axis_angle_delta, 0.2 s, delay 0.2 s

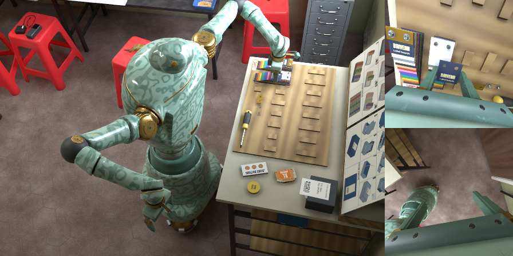R 317 -473 228, 0 0 -100, 0 -100 0, 110. L 353 456 78, -1 0 -100, 29 -96 0, 51. Base. Camera 871 -901 1701, -36 45 -82, 85 51 -9

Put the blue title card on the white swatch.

right position: 0.0 0.0 0.0
left position: 3.1 3.6 0.2; rotation: 0.10 -0.99 -0.09 0.4; gripper: 4.2
base: 0.0 0.0 0.0
